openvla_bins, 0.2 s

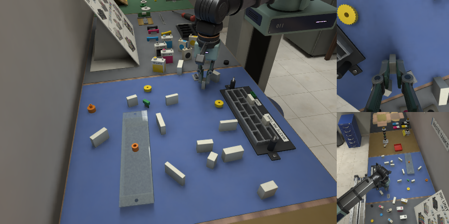R 122 -114 789, 2 75 66, -95 -19 24, 11. Base. Camera 480, -2 -75 -66

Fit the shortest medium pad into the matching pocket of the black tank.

128 117 117 128 128 128 23 128 128 128
